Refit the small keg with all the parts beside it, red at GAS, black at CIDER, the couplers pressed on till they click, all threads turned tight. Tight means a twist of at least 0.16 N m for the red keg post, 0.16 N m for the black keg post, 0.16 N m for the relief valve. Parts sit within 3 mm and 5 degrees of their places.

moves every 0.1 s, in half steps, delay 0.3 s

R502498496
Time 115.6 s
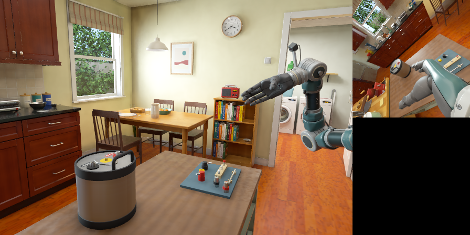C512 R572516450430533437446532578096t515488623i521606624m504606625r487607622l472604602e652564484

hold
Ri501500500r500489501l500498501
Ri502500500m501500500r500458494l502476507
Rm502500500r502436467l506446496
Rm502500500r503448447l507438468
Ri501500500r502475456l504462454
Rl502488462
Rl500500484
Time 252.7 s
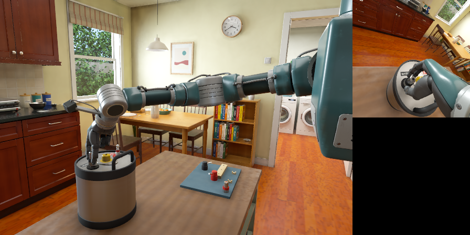C512 R437569419489599492442500582026t515525624i524566626m506566626r490542556l478541552e531515438

R498498499499418502500m500502500
R498498499499424502500
R498498499499428502500r500500503l500500502
R498498499502428501500t500499500r500499504l501498503
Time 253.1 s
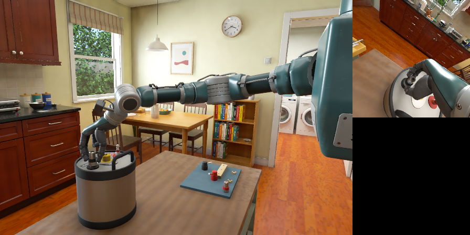C512 R437569420497599487404500527026t515526624i524567626m506567626r490542557l478541552e540515450

R499500497502428501500r500499503l500499505
R499502497500432500500r500498504
R500500496500440500500t500502501i500496500m500496500r500499505l500500504
R503498495501464503500t500504501i500494500m500494500
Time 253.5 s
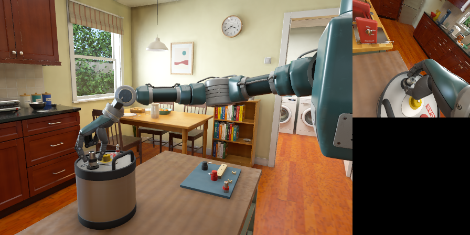C512 R437568420504599487404500472027t515526624i524568626m506568626r490541560l479540555e539516449

Rt500505500i500494500m500494499
Rt500501500i500494500m500494500
Rt500504499i499497499m500498499
Rt500509498i499495498m500495498r500501499l501500499
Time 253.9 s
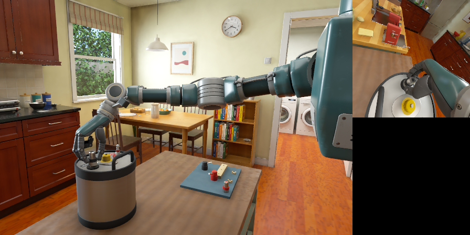C512 R436569420508599489419500441022t515527625i524563626m506564626r490540565l478539559e532517440

Rt501515496i498493497m500493496r500500497l501500497
Rt501516495i498492497
Rm500493497r500500497
Rt501514496r500500497l501500498
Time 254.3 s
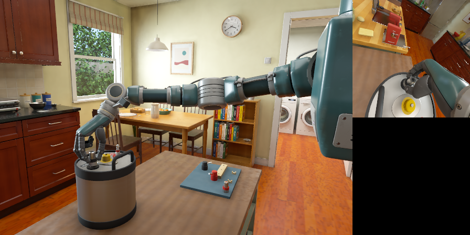C512 R436569420508599489419500441019t515528625i524562626m506563626r490540565l479539559e533517440

R504498498l501500498
Rr500500497l500500498
Rr500500497l500500498
hold
Rr500501498l500501498
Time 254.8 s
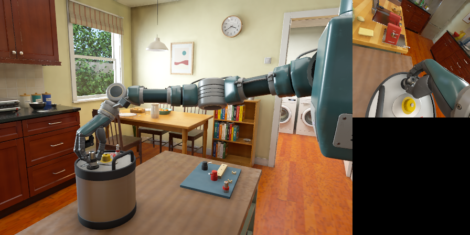C512 R437569420508599489419500441018t516530624i524563625m506563625r490540561l479539555e533517440

R504498500501514498500
R504498500501538498500
R506496499500558500500r499501499l500501499e534494547
R507496500500568500500
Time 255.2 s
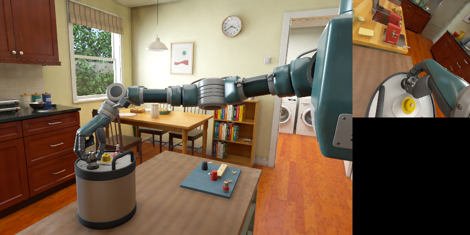C512 R437569420508599489418500442018t516530624i524563625m506563625r491540558l479540553e533517440

R507498497500572500500e524500526
R507498497500576500500i499490497m500491496r500502499l500501499e515518510
R507496497500578500500
R505498496500584500500
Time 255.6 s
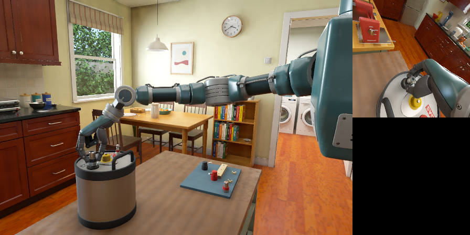C512 R437569420503599487402501482018t515531624i524564626m506564626r490541557l478541552e539516449

R505498496500590500500
R505498496500594500500
R505498496501596498500e452498437
R505498496501596498500
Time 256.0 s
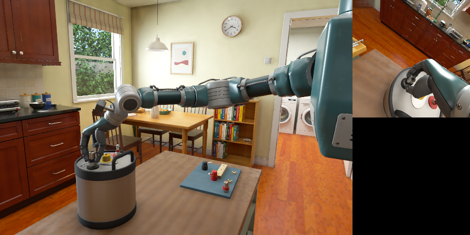C512 R437569420494599487409500541018t515531624i525563625m507564625r490543556l478542551e541518450

R503498495501594498500
R504498493501586498500e449492404
R504500493501574498500e454472410
R505500496500550500500t501507498i499496499m499496499e466468437
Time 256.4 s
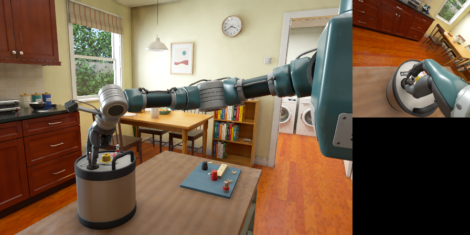C512 R437569420487599494458500591018t516530624i525563625m507563625r490543556l478542551e532519438

R505498496t500499500i500500501m500500501
R504498498500488500500i500501500m500501500
R503498499500460500500t500498500i500501499m500502499
R502500501500436500500t500498500i500502499m500502499
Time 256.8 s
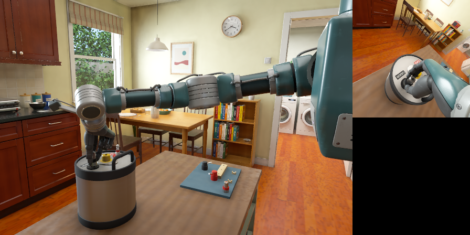C512 R437568419486599501503500600019t515529624i525563625m506563625r490543556l478542551e523515421

R502498501500418500500t500497500i500502500m500503500
R502498501500408500500i500503500m500503500e548496586
R503498499500406500500r500499502l500499501
R501498498499406502500i499502500r500499504l500498504
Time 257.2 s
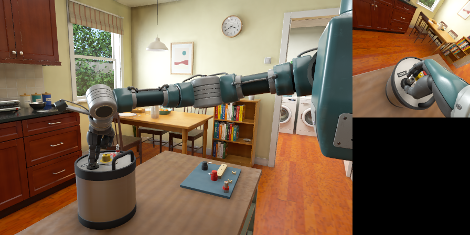C512 R437569420487599496469500595024t516527624i525565625m507565625r490543556l478542551e527515430

R498498499499404502500l501497504e538496549
R497498498499410502500
R497496498499420502500r500500502l501499502e511490516
R498498499499426502500t499500500
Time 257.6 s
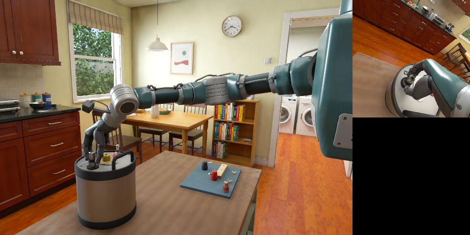C512 R438569420494599488415501553028t516525624i524568625m507568625r490542559l478540553e537515447

R498496499501428503500r500500502l500500502
R499498497501430503500r500500502
R499498497499432502500l500500502
R499500497500434500500r500500502
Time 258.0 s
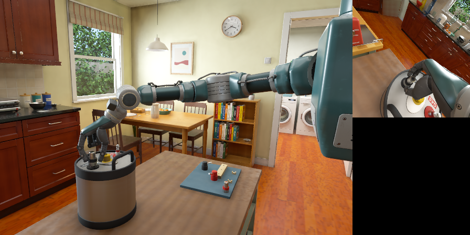C512 R437569420502599486400501495029t515525624i524569625m507568625r490542561l479539556e541513451

R500500496502444501500t500505500i500496500m500497501r500499503l500500502
R501500494502470501500t500506500i500495500m500496501
Ri500494500m500495500r500499502
Rt501500500i500494500m500494500
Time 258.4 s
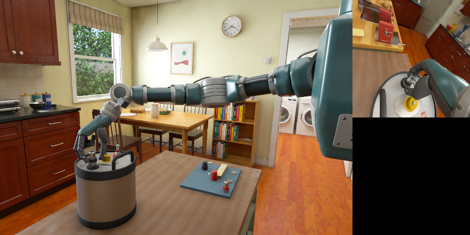C512 R437569420507599488414500448028t515525624i524568625m507568625r490542563l478539558e536516444

Rt500502499i499498499m500498499
Rt501508498i499496498m499495498r500500499
Rt501514497i499494498m499494497r500500497l501501497
R504498500500508500500t501516496i499493498m499493497
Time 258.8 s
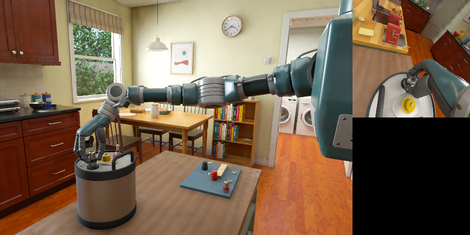C512 R437569420508599489419500442021t515528625i524564626m507565626r490540566l478539559e533516441

R503498499500530500500i499492498m500492497r500500497
R504498498500552500500i498491497r500500497l501501498
R504498498500564500500l500500498e532484543
R504498498500568500500r500500497l500500498e523484531
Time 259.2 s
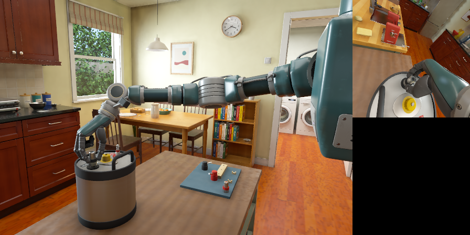C512 R437569420508599488416500446018t515531624i524564626m506564625r490540563l479540557e533516441

R505498496500572500500r500500497l500500498e517506515
R505498496500574500500
R504498498500576500500r500501497l500501498
R505498496500584500500
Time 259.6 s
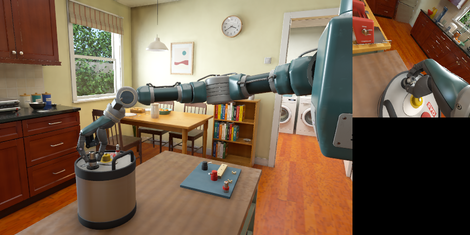C512 R437569420502599486400500491018t514531624i524564625m506564626r490540560l479540554e540515450

R505498496500592500500
R503500495499594497500t502513496r499501499l500501499
R503498495499594497500
R503500495500596500500e447500418
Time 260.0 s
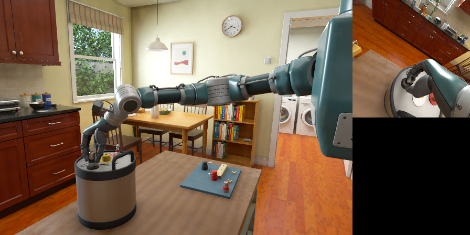C512 R437569420493599488413500549018t514531624i524564625m506564626r491541557l478541552e540516450

R505500496500592500500r500502499
R505500496501580498500e451484408
R505500496501564498500t501511497i499494498m500495498r500501500
R504500498501536498500t500504499i500498499m500498499r500499500e477484446
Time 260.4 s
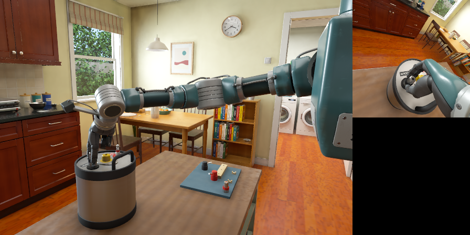C512 R437569419486599495466500594018t515530624i524563625m506563625r490542556l478542551e530517436

R504500498500506500500t500499500i500501500m500501500
R504498500500474500500i500501500m500501500r500499500
R503498502500448500500t500498500i499502500m500502500
R502498501500426500500t499498500i500502500m500503500
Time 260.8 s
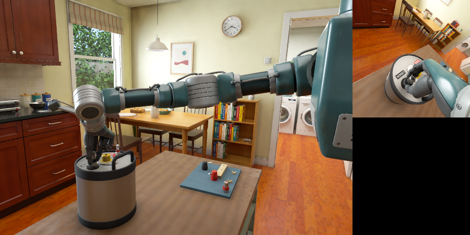C512 R437569419486599501504500600019t515530624i525564625m506564625r490543556l478542551e523514421

R502498501500412500500t499497500i500503500m500503500e547496588
R502498501499406502500i500502500m500503500r500500501l500500501
R500498500499406502500t500498500i500501500r500498503l500499501
R498498499499406502500r500499506l501498505e543500555
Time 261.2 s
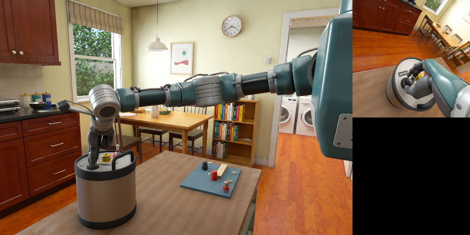C512 R437569420488599495461500592024t515527625i524567625m506567625r490542556l478542551e528514433

R498496496499406502500r500499504l500499503
R497496498501414503500r500500503l501498504e517488525
R498496499501422503500r500500502l501498503
R498496499499428502500
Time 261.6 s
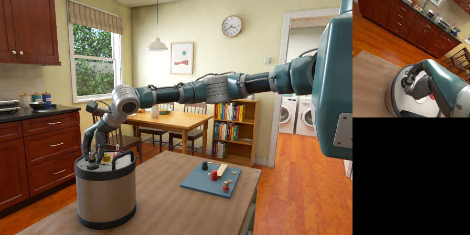C512 R438569420495599488411501545028t514525624i524568625m506569625r490540560l478540554e538514448

R498498499499430502500r500500502l500500502
R498498499500430500500r500500502
R499500497502432501500r500500502
R499500494502436501500t500502500i499499500m500499500r500500502l500500501
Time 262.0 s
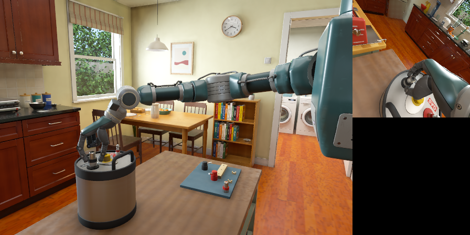C512 R437569420502599486401501489029t515525624i524568625m506569625r490540563l479538558e541513451

R500500496499456502500t500506500i499495500m500495500
hold
R506500499502498501500t500505500i500495500m500495500
Rt500499500i501500500m500495500
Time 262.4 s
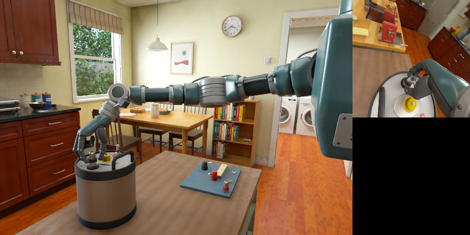C512 R437569420508599488417500444027t515526624i524568625m506568625r490540565l478539559e534516443

Rt501505499i500497499m500497499
Rt501510497i499494498m500494497r500500498l501501498
Rt502516495i498492497m500493496r500500497
R504498498501518498500t501511497i499494499m500494498l501501497
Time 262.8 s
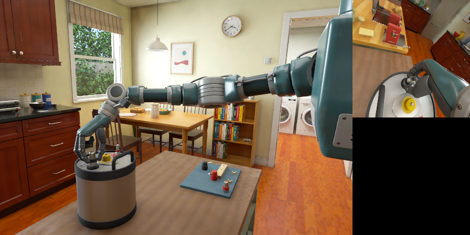C512 R437569420508599488419500441022t515528625i524565626m506565626r490540566l478539559e533516441

R504498498500544500500t501509498m500495498r500500497
R504496498500560500500r500500497l500500498e537490547
R505498496500566500500l500500498
R503498495500570500500t502510497i499493498m499493497r500500497l500500498
R503498495500572500500t502512496l500501498e507486511
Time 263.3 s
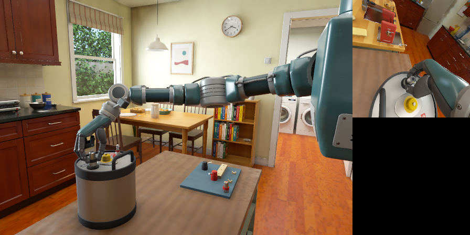C512 R437569420507599488411500455019t514530624i524564626m507564625r490540563l479540556e536516445

R502498497500572500500t503513496i498492497m499492497r500501497l500501498
R503498495500578500500l500501498
R503498495500586500500r500501498l500501498
R503498495498592499500
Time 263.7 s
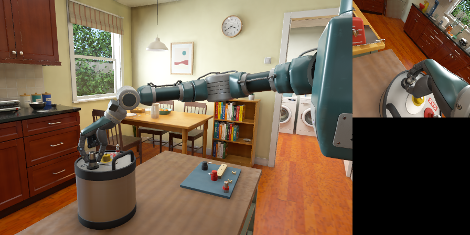C512 R437569420500599486400500504019t514531624i524564626m506564625r490540559l479540554e541512452

R503498495498594499500e454500441
R503498495500596500500m500494498r499501499
R503498495501596498500
R503500495501588498500
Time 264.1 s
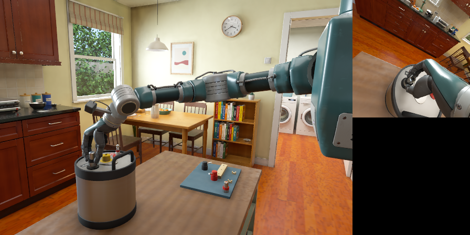C512 R437569420491599489422500562018t515531624i524564625m505564625r490541557l478541551e536512447

R503500495501574498500
R504498498500552500500t501507498i499496499m500497499
R504500498500524500500t500501500i500499500m500499500
R504498498500494500500t500499500i500501500m500501500e501496503
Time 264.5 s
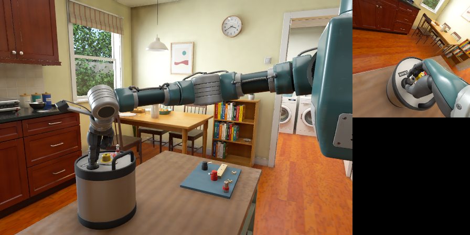C512 R437569419486599497480500598018t515530624i523564625m505563625r490542556l478541551e526513429

R503498499500464500500t500499500i500502500m500502500e516496543
R503498502500438500500t500498500i500502500m500502500
R502498501500420500500t500498500i500502500m500503500e540494586
R502498501500410500500
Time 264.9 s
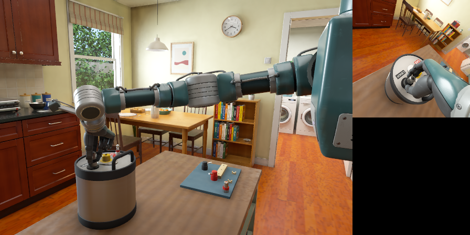C512 R437569419486599500500500600021t515529624i524565625m505564625r490542556l478541551e523513422

R500498500500406500500t500498500r500499502l500499502
R500498500499404502500r500498506l500499503e549500566
R498498499499404502500m501500500l501497504
R498498499499410502500l501499505e528496534
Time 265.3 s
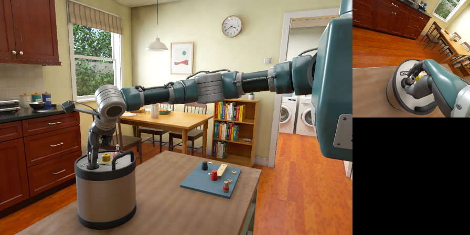C512 R437569420489599493447500585025t515527624i524568625m505567625r490542556l478541551e531512439

R498498499499420502500r500500502
R498496499501428503500r500500502l500500503e507504507
R498498499499432502500m500501500r500500502
R498500499499432502500r500500502l500500502
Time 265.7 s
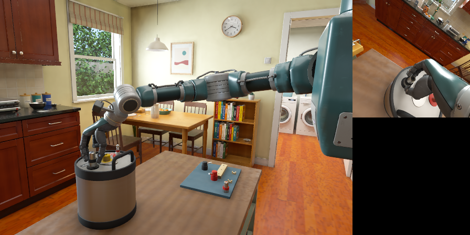C512 R437569420497599487405501531027t515526624i524568625m506568625r490540562l479539556e539511450

R499500497501430503500r500500502
R499500497502432501500
R500500496502440501500t500503500i500497500m500497500
R501500494500464500500t500505500i500495500m500495500
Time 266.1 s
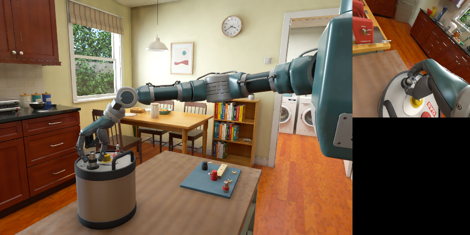C512 R437569420503599486402500479027t515526624i524568625m506568625r490540564l478539559e539514450

Ri500495500m500495500
R504496498502500501500t500499500i500495500m500495500
Rt501501500i500499500m500499500
Rt501507498i499496498m500497498r500500499l501500499
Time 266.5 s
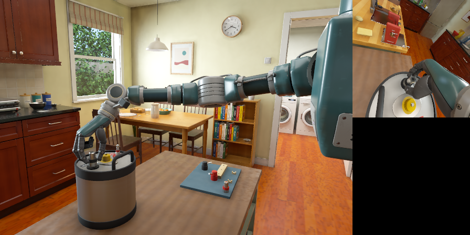C512 R437569420508599488419500442023t515528624i524566625m506566625r490540566l478539560e532516440

Rt501513497i499494498m500495497r500500497l501500497
R504498498500504500500t501515496i499492498m499493497
R503498499500526500500i499492498r500500497
R504496498500550500500r500500497l501500498e529492544
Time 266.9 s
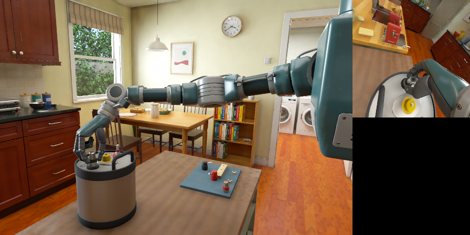C512 R437569420508599489419500442021t515528625i524564626m506565626r490540566l478539560e533516440

R507496497500562500500t502514496l501500498
R504498498500566500500t503513496r500500497l500500498
R505498496500568500500i498491497r500501497l500500498
R503496495500568500500e505486508
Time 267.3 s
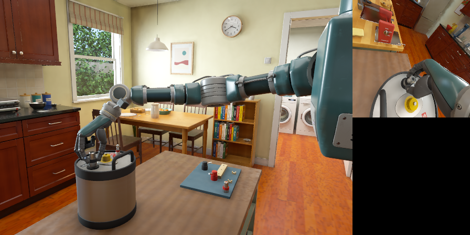C512 R437569420506599488409500458018t514530624i524564626m506563625r490540562l479539556e537515446

R503498495500570500500r500501498l500501498
R503498495500576500500
R503498495498586499500
R503498495498592499500r500501498l500501498e462496455
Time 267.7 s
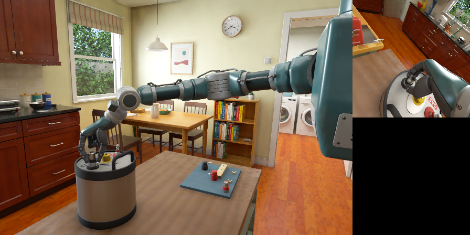C512 R437569420499599487400500507018t514531624i524564626m505564625r490541559l479539554e540511452

R503498495500594500500
R503498495500596500500
R503498495500596500500r499502499l500501500
R503500495501586498500
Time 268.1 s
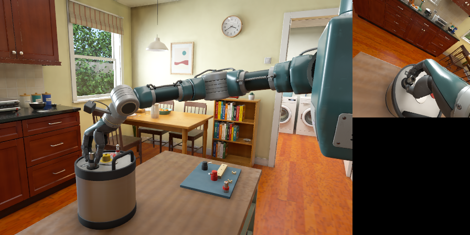C512 R437569420491599489423500563018t514531624i524564625m505564625r490541557l478541552e536510446

R503500495499574497500e460502405
R505500496501550498500t501507498i499496499m500497499r500499500
R504498498500520500500t499500500i500500501m500500501l500499500
R504498498500488500500t500499500i500501500m500501500
